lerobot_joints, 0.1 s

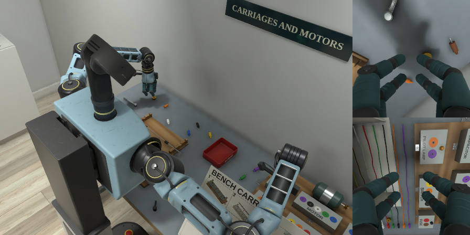R joints 127 100 -120 112 -93 98 -166, 362 -471 170, 0 0 -100, 100 -2 0, 36, tips 18 -26 131, 19 26 131, -19 26 131, -19 -27 131. L joints 94 57 -110 78 -83 71 55, 542 368 78, 5 -3 -100, 82 57 2, 16, tips 19 16 131, 19 -16 131, -19 -16 131, -19 16 131. Torso joints 705. Base. Camera -291 -622 1039, 54 52 -66, 71 -71 3
{"right_j1.pos": 126.9, "right_j2.pos": 99.8, "right_j3.pos": -119.7, "right_j4.pos": 111.5, "right_j5.pos": -93.2, "right_j6.pos": 98.5, "right_j7.pos": -165.9, "right_grip.pos": 32, "right_thumb_x.pos": 18.4, "right_thumb_y.pos": -26.4, "right_thumb_z.pos": 130.7, "right_index_x.pos": 18.6, "right_index_y.pos": 25.8, "right_index_z.pos": 130.8, "right_middle_x.pos": -18.6, "right_middle_y.pos": 26.1, "right_middle_z.pos": 131.1, "right_ring_x.pos": -18.6, "right_ring_y.pos": -26.6, "right_ring_z.pos": 131.2, "left_j1.pos": 94.2, "left_j2.pos": 56.6, "left_j3.pos": -109.6, "left_j4.pos": 77.9, "left_j5.pos": -83.4, "left_j6.pos": 71.3, "left_j7.pos": 54.8, "left_grip.pos": 14, "left_thumb_x.pos": 18.7, "left_thumb_y.pos": 15.7, "left_thumb_z.pos": 130.9, "left_index_x.pos": 18.6, "left_index_y.pos": -16.5, "left_index_z.pos": 130.7, "left_middle_x.pos": -18.6, "left_middle_y.pos": -15.8, "left_middle_z.pos": 131.2, "left_ring_x.pos": -18.6, "left_ring_y.pos": 15.6, "left_ring_z.pos": 130.7, "t1.pos": 704.7, "forward.pos": 0.0, "left.pos": 0.0, "turn_left.pos": 0.0}

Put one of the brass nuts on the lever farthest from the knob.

{"right_j1.pos": 127.0, "right_j2.pos": 99.8, "right_j3.pos": -119.6, "right_j4.pos": 111.4, "right_j5.pos": -93.1, "right_j6.pos": 98.7, "right_j7.pos": -165.9, "right_grip.pos": 33, "right_thumb_x.pos": 18.4, "right_thumb_y.pos": -26.6, "right_thumb_z.pos": 130.8, "right_index_x.pos": 18.6, "right_index_y.pos": 26.2, "right_index_z.pos": 130.8, "right_middle_x.pos": -18.6, "right_middle_y.pos": 26.5, "right_middle_z.pos": 130.9, "right_ring_x.pos": -18.6, "right_ring_y.pos": -26.4, "right_ring_z.pos": 130.7, "left_j1.pos": 92.4, "left_j2.pos": 48.9, "left_j3.pos": -111.0, "left_j4.pos": 65.1, "left_j5.pos": -80.0, "left_j6.pos": 68.6, "left_j7.pos": 72.9, "left_grip.pos": 15, "left_thumb_x.pos": 18.7, "left_thumb_y.pos": 15.6, "left_thumb_z.pos": 131.0, "left_index_x.pos": 18.6, "left_index_y.pos": -16.9, "left_index_z.pos": 130.6, "left_middle_x.pos": -18.6, "left_middle_y.pos": -15.3, "left_middle_z.pos": 131.2, "left_ring_x.pos": -18.6, "left_ring_y.pos": 15.4, "left_ring_z.pos": 130.6, "t1.pos": 703.5, "forward.pos": 0.0, "left.pos": 0.0, "turn_left.pos": 0.0}
